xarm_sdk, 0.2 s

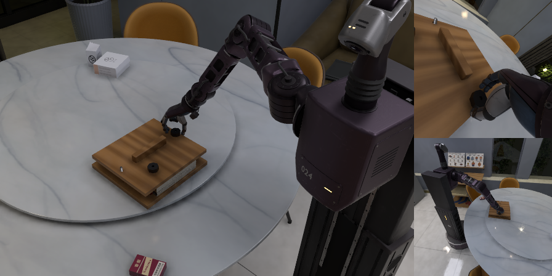R 105 -631 89, 0 0 -100, 65 -76 0, 44, tips 13 11 105, 20 68 106, 5 68 105, -8 34 55, -18 33 49. Base. Camera 690 395 1020, -45 -63 -63, -83 56 2
arm.set_servo_cartesian([105.2, -631.3, 89.2, 179.9, -0.2, 40.3])
arm.set_gripper_position(465)
arm.move_thumb(12.7, 11.0, 104.5)
arm.move_index(20.0, 67.6, 105.7)
arm.move_middle(5.1, 67.8, 105.4)
arm.move_ring(-8.0, 34.2, 55.2)
arm.move_little(-18.2, 33.4, 49.2)
base.move(0.0, 0.0, 0.0)

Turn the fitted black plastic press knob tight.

arm.set_servo_cartesian([102.3, -631.2, 87.6, 179.9, 0.2, 58.8])
arm.set_gripper_position(467)
arm.move_thumb(12.5, 10.7, 105.1)
arm.move_index(20.0, 67.8, 105.7)
arm.move_middle(5.1, 67.5, 105.5)
arm.move_ring(-8.0, 34.3, 55.4)
arm.move_little(-17.4, 32.6, 49.8)
base.move(-0.1, 0.0, 0.0)
